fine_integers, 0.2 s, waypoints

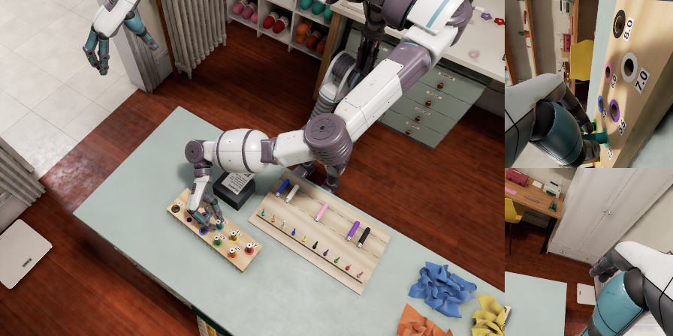R 750 -291 586, -1 0 -100, 98 -20 -1, 119, tips 21 -13 152, 30 130 154, 6 130 155. L 794 29 68, -5 79 -61, -99 -10 -5, 5, tips 22 -40 153, 24 -76 155, 9 -55 83. Base. Camera 1027 415 1242, -35 -33 -87, -70 72 1
75016,-29142,58581,-24307,-19822,42,11900,2137,-1349,15194,2992,12958,15361,579,13026,15452,79411,2942,6770,-17702,15629,8237,467,2226,-4009,15341,2377,-7569,15517,873,-5462,8315,0,0,0

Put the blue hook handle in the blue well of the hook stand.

74994,-29148,58603,-24309,-19822,39,11900,2126,-1344,15195,2996,12954,15362,572,13023,15453,79400,2948,6786,-17704,15628,8237,1359,2166,-3348,15341,2271,-8285,15517,873,-5362,8665,1,-2,1
